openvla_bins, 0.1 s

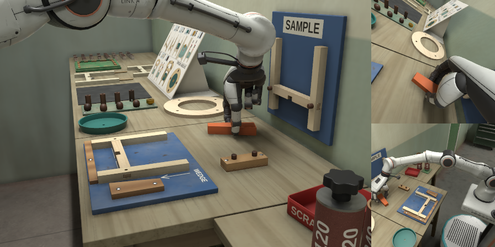R 134 3 1029, 2 95 32, 2 -32 95, 33, tips 21 38 176, 34 92 178, 9 92 178, -14 58 83, -30 58 75. Base. Camera 362, -2 -94 -33

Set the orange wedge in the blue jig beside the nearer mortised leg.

126 118 122 128 128 128 34 128 128 128 128 128 128 128 128 128 128 128 128 128 128 128 128 128 128
